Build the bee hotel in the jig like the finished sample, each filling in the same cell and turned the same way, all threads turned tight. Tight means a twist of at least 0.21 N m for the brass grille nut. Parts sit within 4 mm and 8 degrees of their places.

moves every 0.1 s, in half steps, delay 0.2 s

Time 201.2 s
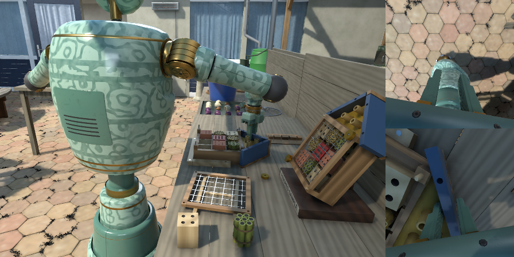C520 R570613539500600500576500565024e568539468 L384589579500600500598500522029e323549544

R498424501
R500424500
R500438500
R500460500
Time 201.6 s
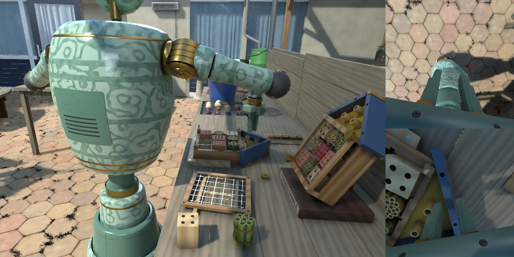C520 R570599539500600501576499565024e570533466 L384589579500600500598500522029e323549544

R500482500
R500496500
hold
hold
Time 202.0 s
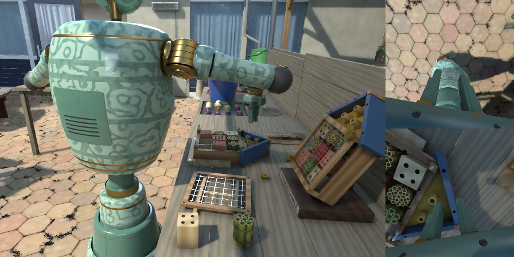C520 R570592539500600500576500565024e570531466 L384589579500600500598500522029e323549544

B501502497
B503506489
B506513477
B509520464
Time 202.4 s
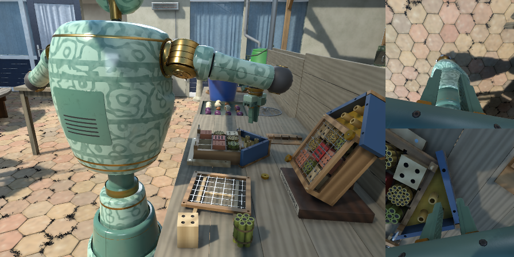C520 R570592537500600500577500564024e569532465 L385588580500600500598500521029e323549546

B512526453
B515530443
B518534435
B520538428
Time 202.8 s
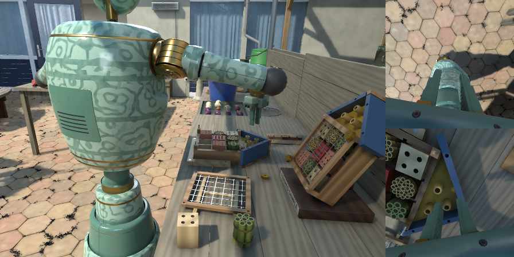C520 R570592527500600500585500553024e560532455 L392589594500600500600500508029e326549568

B521541424
B522542423
B522541423
B521540425
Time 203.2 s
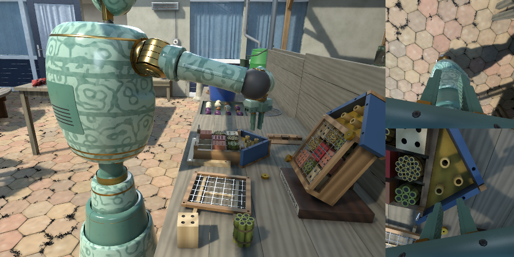C520 R566592508500600500595500530024e541532442 L411589617500600500598500482029e338549604

B520538429
B518534436
B515530444
B512525454
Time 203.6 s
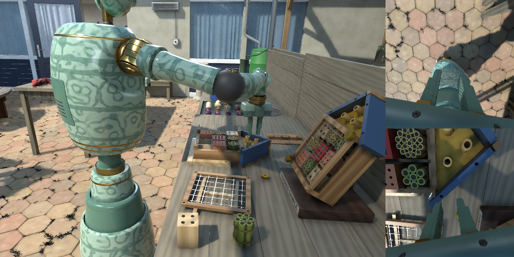C520 R561592495500600500599500512024e521532434 L428589631500600500594500465029e357549635

B509519464
B506513476
B503506489
hold
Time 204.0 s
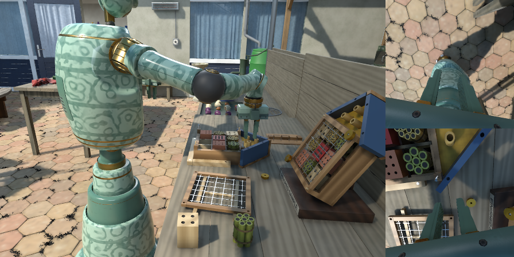C520 R556592487500600500600500501024e510532431 L440589638500600500589500454029e370549650

hold
hold
hold
R488500482502500499540
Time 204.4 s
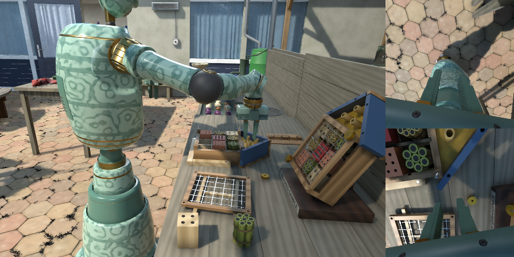C520 R556592487500600500600500500024e510532431 L440588637500600500589500454029e370549650

R475500459503500501540
R462500432504500499540
R451500415506500501513
R444502408506500501500
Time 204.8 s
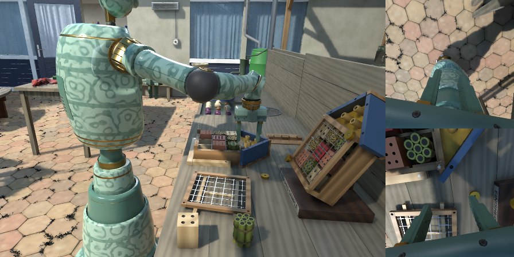C520 R552593479500600502600499500073e504528423 L440589638500600500589500454029e370549650

R443502406507500500500
R444502405507500500500
R444500405507500503500
R444502405507498503500
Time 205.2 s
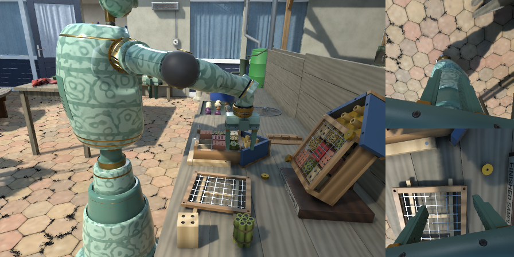C520 R540593459501600507600499500075e488513409 L440589638500600500589500454029e370549650

R444502405507500500500e430438477
R443502403507500500500e430450481
R442500404507500500500e433460486
R443500406506500501500e435470488
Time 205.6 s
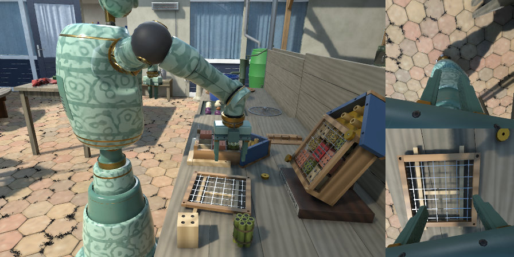C520 R527594435500599513600500501075e473500404 L440589638500600500589500454029e370549650

R444502405506500501500
R444502405507498500500
R444502405507498500500
R443502406506500501500
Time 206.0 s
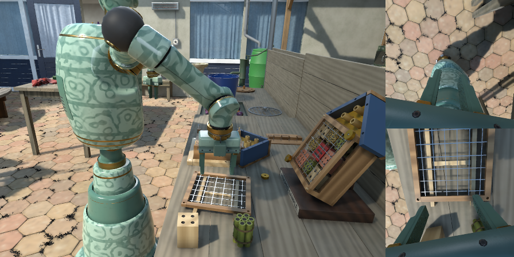C520 R515594415501598518600499501075e459495402 L440589638500600500589500454029e370549650

R443502406506500501500
R447502408506498501500
R451502415506498501500
R460502433
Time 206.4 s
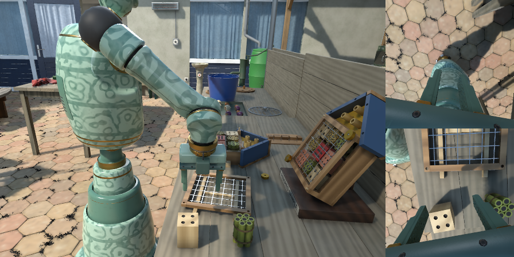C520 R505595397500598522600500501075e449497400 L440589638500600500589500454029e370549650

R472502454503500501500
R486500478
hold
hold
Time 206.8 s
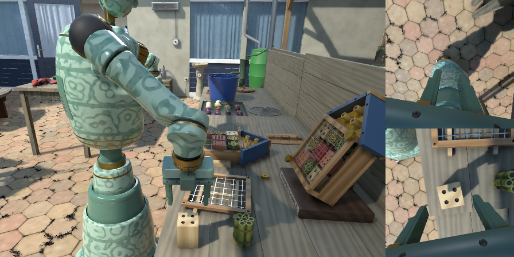C520 R499595386500597525600500501075e446500400 L440589638500600500589500454029e370549650

hold
R501520504
R501542509
R503560512
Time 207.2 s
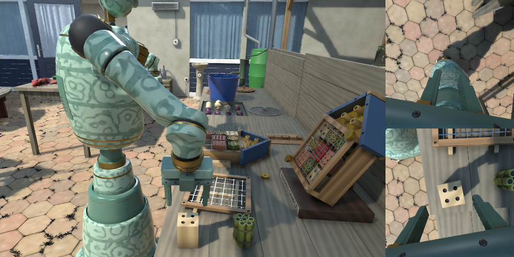C520 R498597387500597524600500501075e446500400 L440589638500600500589500454029e370549650

R504564509
R502556506
R499540503
R498520501
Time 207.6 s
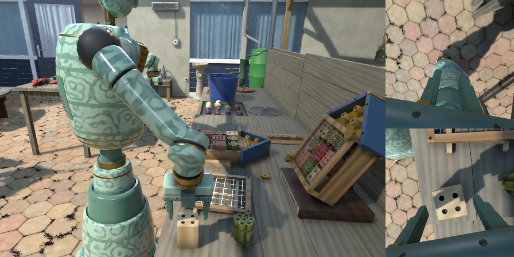C520 R499610389500597525600500501075e451507399 L440589638500600500589500454029e370549650

hold
hold
hold
R499500498500502500460
R499496498500502500460
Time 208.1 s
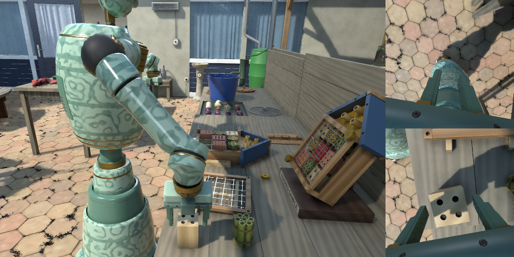C520 R499612389500597524600500501075e451509398 L440589638500600500589500454029e370549650

R500482500500500500460
R500462500500500500460
R500438500500500500490
R498420501500500500490
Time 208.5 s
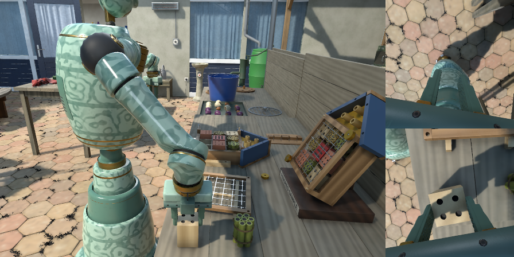C520 R499610389500597524600500501052e450507399 L440589638500600500589500454029e370549650

R501404504500498500490
R502400513500496500500
R506418542500486500500
R510442573503474501500
